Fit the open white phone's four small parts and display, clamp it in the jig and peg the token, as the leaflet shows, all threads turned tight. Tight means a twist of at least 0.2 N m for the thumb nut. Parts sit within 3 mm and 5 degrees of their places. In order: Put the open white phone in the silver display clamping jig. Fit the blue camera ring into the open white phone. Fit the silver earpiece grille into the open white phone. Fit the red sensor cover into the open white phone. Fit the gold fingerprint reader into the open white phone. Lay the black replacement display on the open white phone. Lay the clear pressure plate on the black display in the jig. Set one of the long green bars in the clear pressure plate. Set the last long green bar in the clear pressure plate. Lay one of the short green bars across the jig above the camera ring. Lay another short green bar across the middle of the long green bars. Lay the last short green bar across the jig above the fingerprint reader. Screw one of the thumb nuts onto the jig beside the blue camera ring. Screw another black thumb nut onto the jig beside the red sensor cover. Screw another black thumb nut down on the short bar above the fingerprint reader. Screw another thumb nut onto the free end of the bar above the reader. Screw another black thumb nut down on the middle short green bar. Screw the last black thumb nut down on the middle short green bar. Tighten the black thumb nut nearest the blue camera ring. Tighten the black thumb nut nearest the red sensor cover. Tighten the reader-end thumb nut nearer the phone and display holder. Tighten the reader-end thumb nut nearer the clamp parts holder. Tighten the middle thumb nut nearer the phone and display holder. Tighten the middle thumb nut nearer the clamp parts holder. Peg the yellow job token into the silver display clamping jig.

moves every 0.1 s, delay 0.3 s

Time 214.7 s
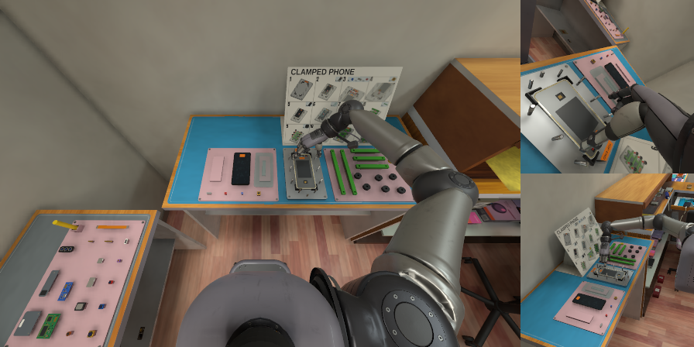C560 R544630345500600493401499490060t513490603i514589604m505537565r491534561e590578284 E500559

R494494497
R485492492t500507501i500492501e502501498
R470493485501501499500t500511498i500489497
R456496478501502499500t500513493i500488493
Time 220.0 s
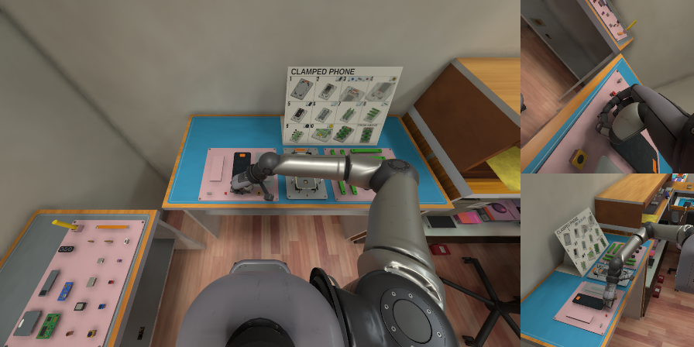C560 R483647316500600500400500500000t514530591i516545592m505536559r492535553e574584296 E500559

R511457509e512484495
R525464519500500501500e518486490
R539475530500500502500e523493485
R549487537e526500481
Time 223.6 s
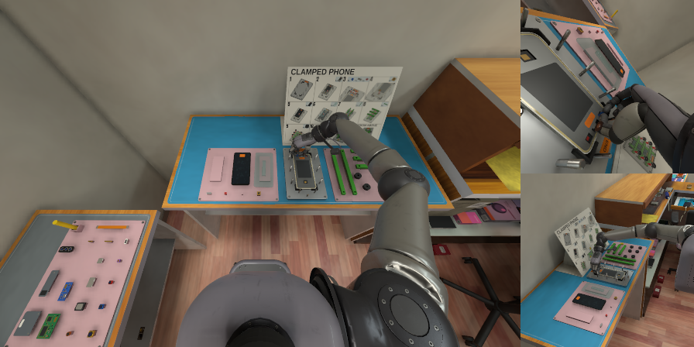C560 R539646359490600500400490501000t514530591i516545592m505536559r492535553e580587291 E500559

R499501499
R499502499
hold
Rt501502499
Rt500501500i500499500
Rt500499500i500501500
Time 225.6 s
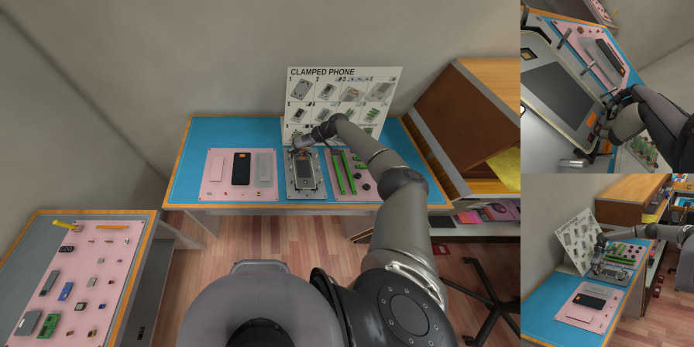C560 R539646359490599500401490500007t514526591i515554592m505536561r492535554e580587291 E500559

R481457490t500495500i500503500
R465469482500500499500t500493500i500506500r500500501
R451482475500500498500
R440492470e502496499
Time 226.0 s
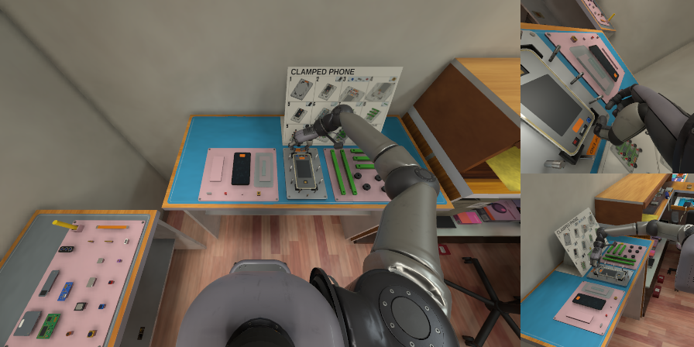C560 R537632358490600500400490501007t514525591i515554592m505536562r492534555e583582290 E500559

R436497468499500498500i499501500e497500502
R435499468
R435499468500500498500
R435499467
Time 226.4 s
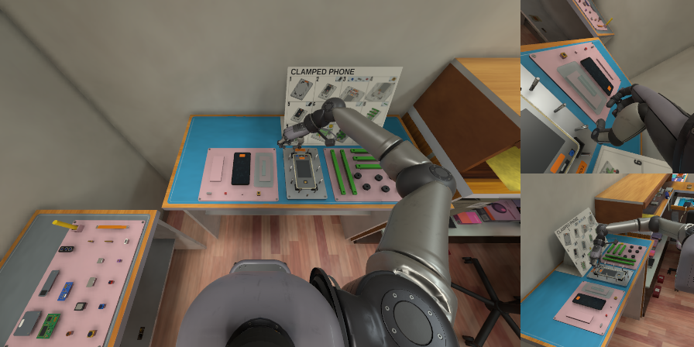C560 R522628351492600500400492501016t514520591i515560592m505536562r492534555e584580289 E500559

R435499467500500498500
R435500467500500498500e475495517
R435499467e471495518
R435499467500501498500e466495519
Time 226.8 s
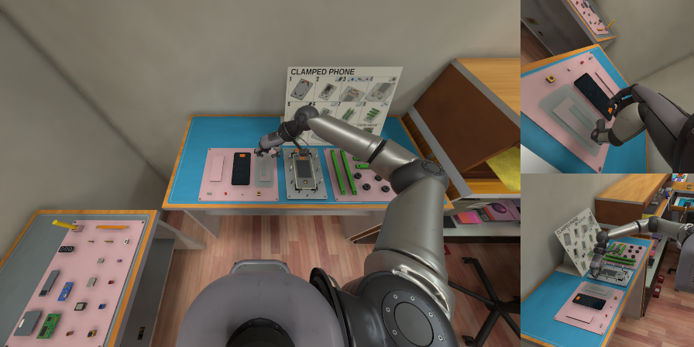C560 R502628341495600500400495501016t514519591i514560592m505536562r492534555e580578293 E500559

R436499468e462494519
R436500467500501498500e456493519
R437502468500500498500
R442507471
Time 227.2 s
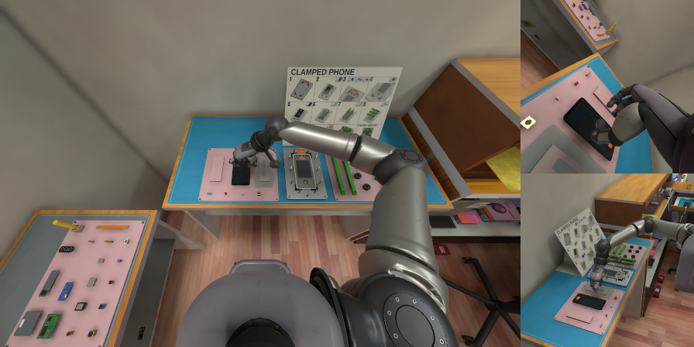C560 R481628331497600500400497501016t514519591i514560592m505536562r492534555e569576300 E500559

R450514475500500499500
R463521481500500499500
R474525486e475514503
R484530491e482517501
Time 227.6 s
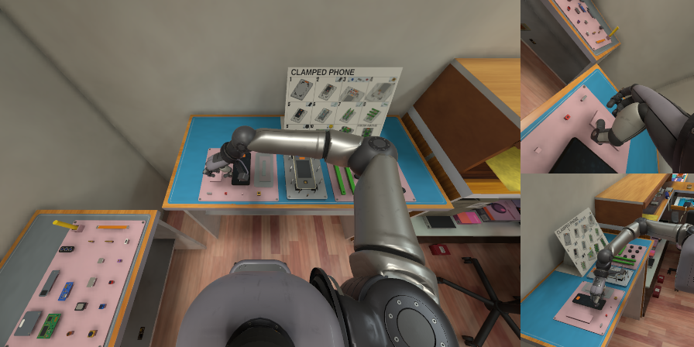C560 R460631320499600500400499502016t514519591i514560592m505536562r492534555e554575305 E500559

R490532494e489520499
R495529497
R498524498
R499515499
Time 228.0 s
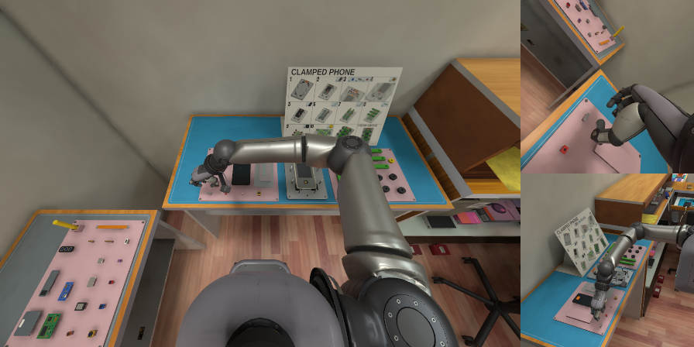C560 R453639316500600500400500502016t514519591i514560592m505536562r492534555e547579305 E500559

hold
hold
hold
hold
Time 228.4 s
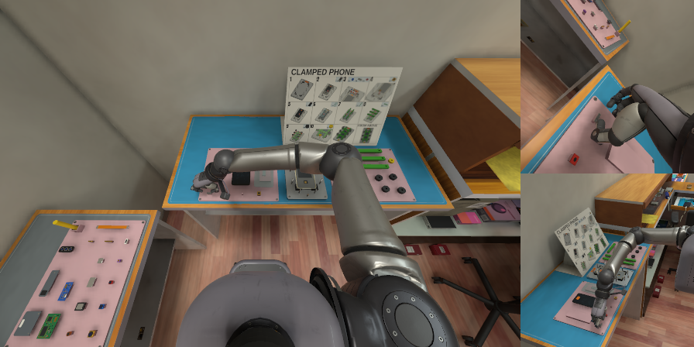C560 R452646316500600500400500502016t514519591i514560592m505536562r492534555e546582305 E500559

R500502500
R500505500
R500507500500499500500
R500508500
hold
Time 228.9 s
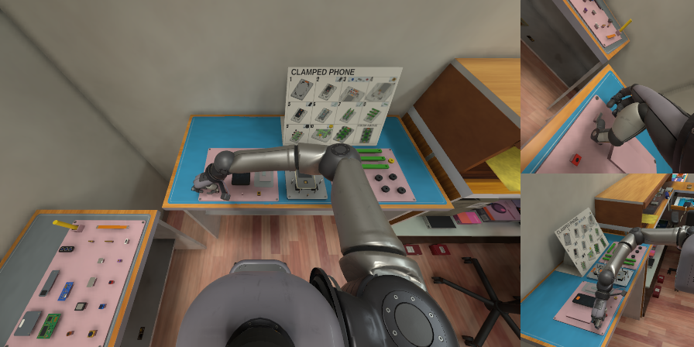C560 R452647316500600500400500502016t514519591i514560592m505536562r492534555e546583305 E500559

hold
hold
Rt500505500i500495500
R499500499i501495500
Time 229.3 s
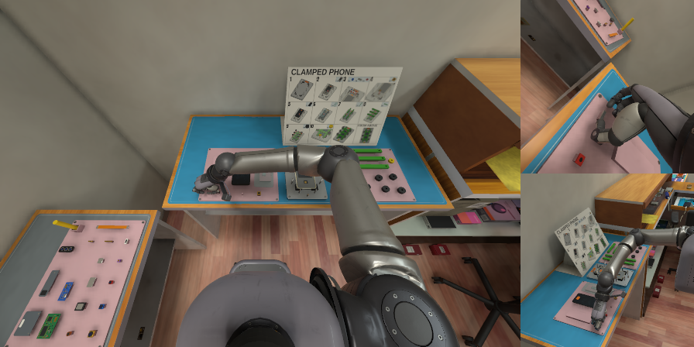C560 R452649316500600500400500501016t514519591i514560592m505536562r492534555e545584305 E500559

Ri501495500
Ri501495500
Rt500501500i500495500
Rt500502500i500495500
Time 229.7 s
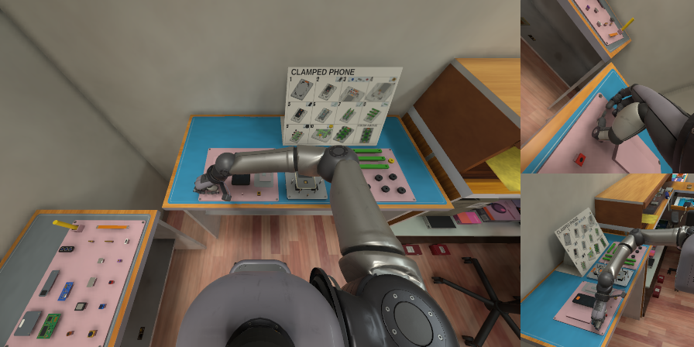C560 R452649316500600500400500501010t514524591i515555592m505536562r492534555e545584305 E500559

Rt500503500i500495500
Rt500500499i500498499r500500499
Rm500500499r500500498
Rm500500498
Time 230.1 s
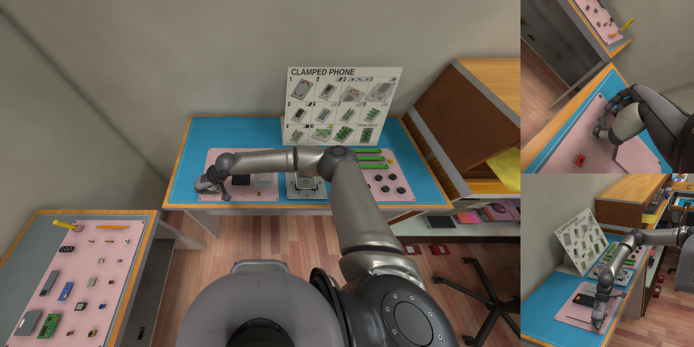C560 R452649316500600500400500501007t514525591i515551593m505536562r492534555e545584305 E500559

Rt501502499i501498499r500500498
hold
hold
R500496499
R500491499
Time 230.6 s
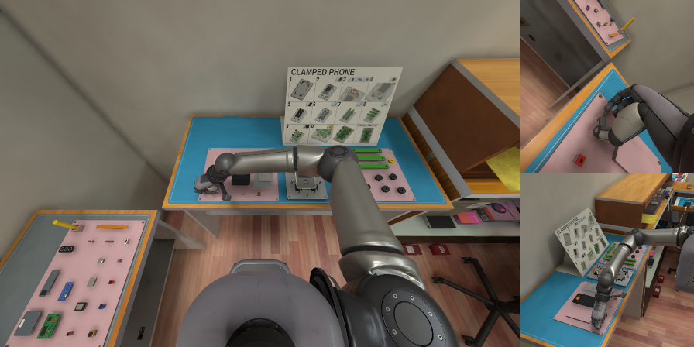C560 R452649316500600500400500501007t515524591i516551592m505536560r492534553e545584305 E500559

R500482499
R500473500
R501463500e506482502
R505456502e512479501
R519459508e521482499
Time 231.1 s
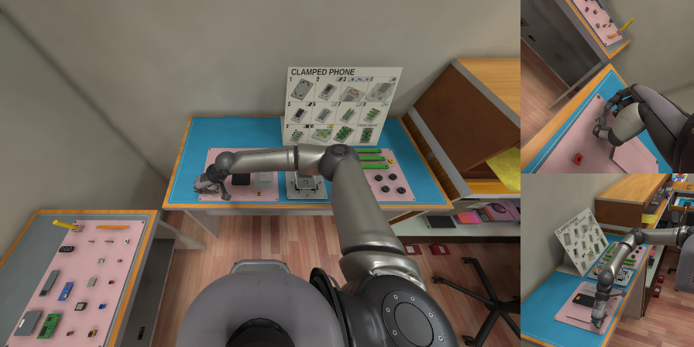C560 R452646316500600500400500501007t515524591i516551592m505536560r492534553e546581305 E500559

R534467516e532486496
R549480522e544495491
R558490526500501500500e546501488
R562496528
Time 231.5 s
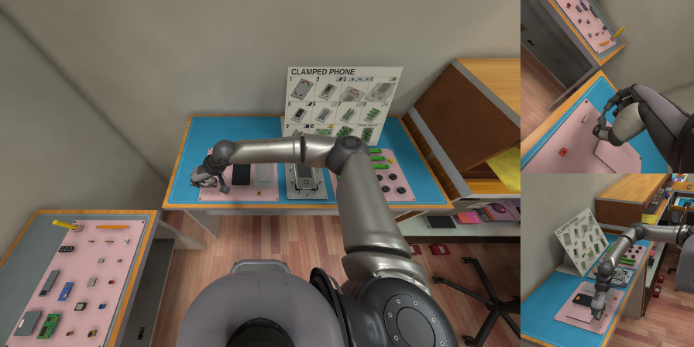C560 R456633318500600500400500501007t515524591i516551592m505536560r492534553e552575305 E500559

R563500529
R564500529
R564500529e538506480
R564500529500501499500e534506480
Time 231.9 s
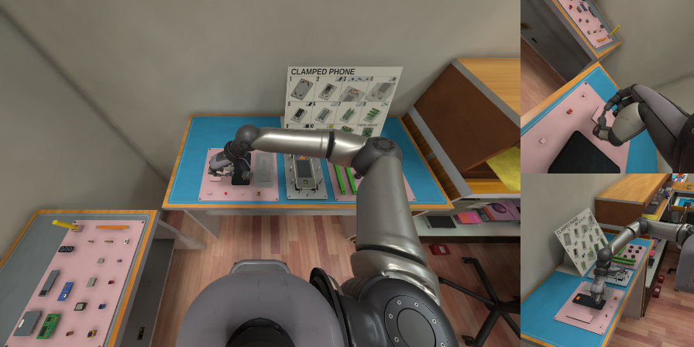C560 R474629326500600500400500502007t515524591i516551592m505536560r492534553e567575301 E500559

R564500529e529506481
R563500529
R563499529500501500500
R563500529
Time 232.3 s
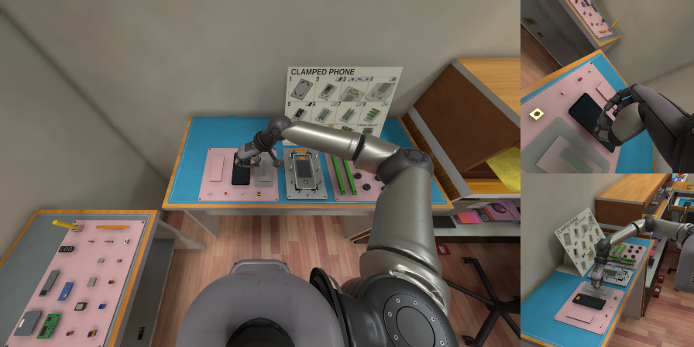C560 R495629336500600500400500502007t515524591i516551592m505536560r492534553e578577294 E500559

R563499529500501500500
R563499529500501499500e509503492
R562500528500501499500
R557502526
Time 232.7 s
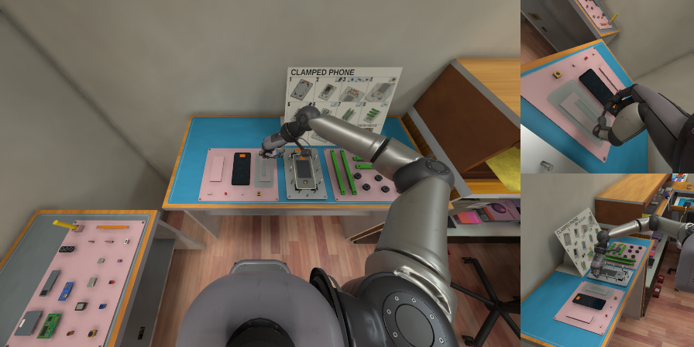C560 R516630346499600500400500503007t515524591i516551592m505536560r492534553e584577290 E500559

R550504522
R536510516
R523516510
R511521505
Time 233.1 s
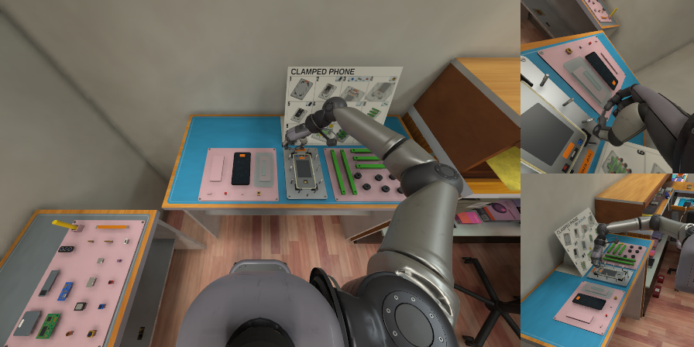C560 R535629355500600500400500504007t515524591i516551592m505536560r492534553e585578289 E500559

R505524502
R501525500
R500525500501501500500
R499523499
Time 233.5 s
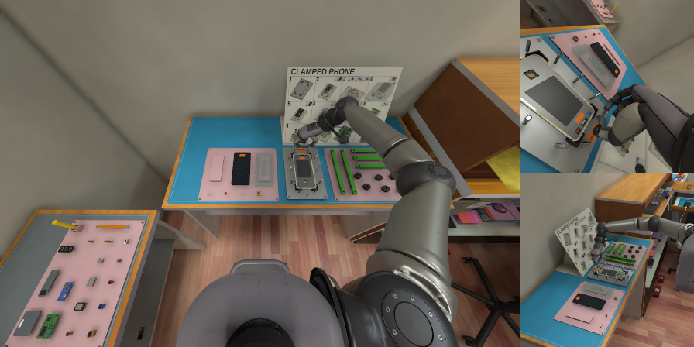C560 R543635358500600500400500504007t515524591i516551592m505536560r492534553e583580290 E500559

R499519499
R499513499
hold
hold
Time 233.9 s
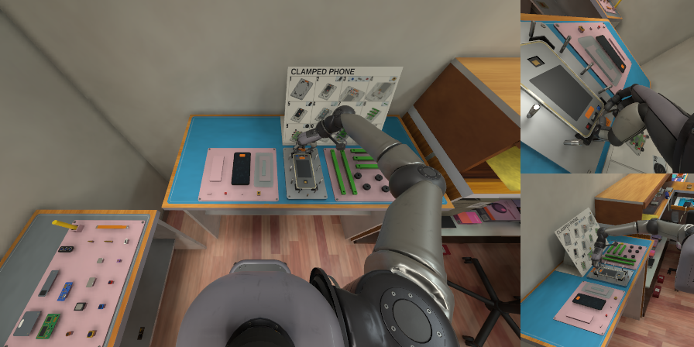C560 R544644359500600500400500505007t515524591i516551592m505536560r492534553e582583290 E500559

hold
hold
R498500499
R498501499
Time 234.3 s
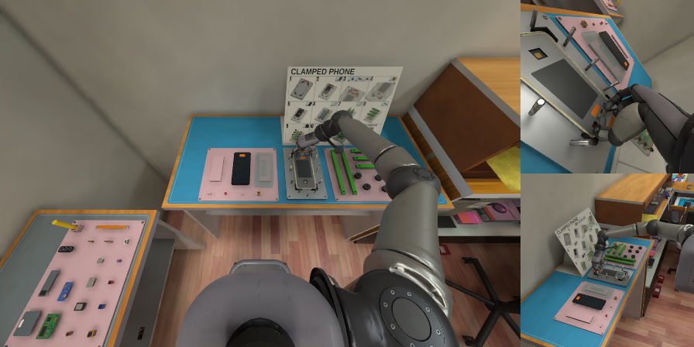C560 R544646359500600500400500505007t515524591i516551592m505536560r492534553e582584290 E500559

R498502499
R499502499
R499502499
Ri500498499m500500499
Rt500501500i500499500
Rt500499500i500501500m500500501
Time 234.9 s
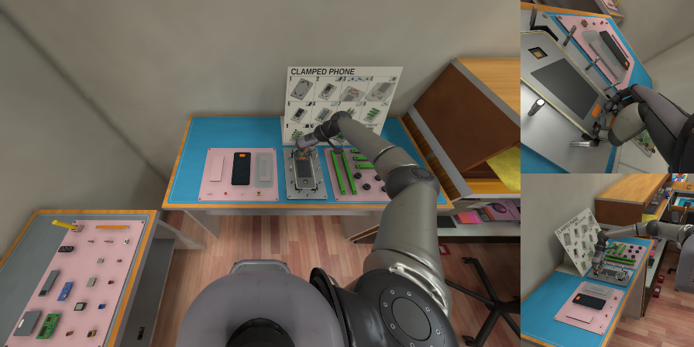C560 R544646359500600500400500505007t515524591i516551592m505536560r492534553e582584290 E500559

Rt500497500i500502500m500500501
Rt500496500i500504500
Rt500498500i500504500
hold
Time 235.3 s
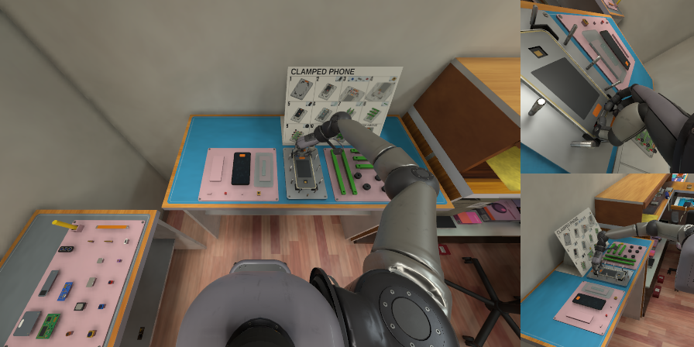C560 R544647359500600500400500505007t515524591i516551592m505536560r492534553e582585291 E500559

Ri500503500
Ri500501500
hold
hold
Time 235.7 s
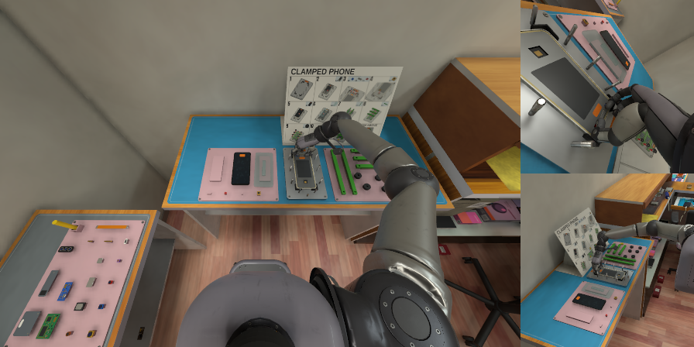C560 R544647359500600500400500505012t515521591i516556592m505536560r492534553e582585291 E500559

R499492499e501502500
R499484499
R499471499i499502500r500500501
R498460499i499501500m500500501r500500502
R491455495m500500502
R481457489t500503500i500498500r500500502
